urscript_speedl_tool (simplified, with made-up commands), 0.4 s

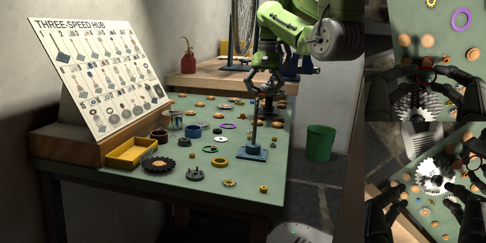R 346 145 1142, 0 100 -1, -78 -1 -63, 73, tips 18 -44 146, 18 44 147, -18 44 147, -18 -45 147. L 278 220 1018, 0 100 0, -94 0 34, 24, tips 18 21 130, 18 -19 130, -18 -17 130, -18 19 131. Base. Camera 1111, 0 30 95, 100 -1 0

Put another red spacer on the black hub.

right: speedl(in_tool([-0.165, -0.094, 0.081, 0.00, -0.01, 0.07]), a=5)
right: rq_move(109)
right: set_thumb([0.000, 0.000, 0.000])
right: set_index([0.000, 0.000, 0.000])
right: set_middle([0.000, 0.000, 0.000])
right: set_ring([0.000, 0.000, 0.000])
left: speedl(in_tool([-0.162, -0.025, -0.122, 0.00, 0.00, 0.00]), a=5)
left: rq_move(236)
left: set_thumb([0.000, 0.000, 0.000])
left: set_index([0.000, 0.000, 0.000])
left: set_middle([0.000, -0.001, 0.003])
left: set_ring([0.000, 0.000, 0.000])
set_base([0.000, 0.000, 0.000])
